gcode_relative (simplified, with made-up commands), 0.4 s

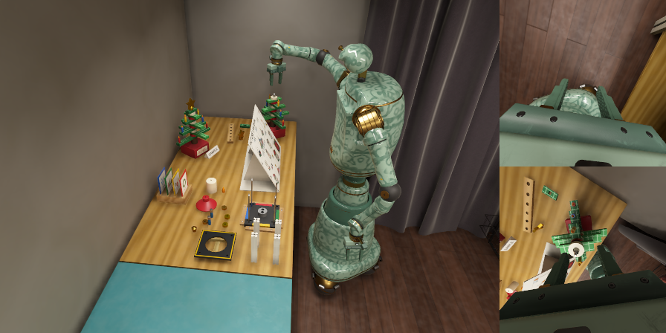R 442 -487 1126, 1 2 -100, -82 -57 -2, 54. L 24 339 496, -5 19 -98, 100 2 -4, 54. Base. Camera 525 1648 1954, 3 -83 -56, -100 -4 0

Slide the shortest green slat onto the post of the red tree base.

T1 G91 G1 X-5.2 Y-45.2 Z-17.9 A-0.1 B0.0 C7.8 S53.6
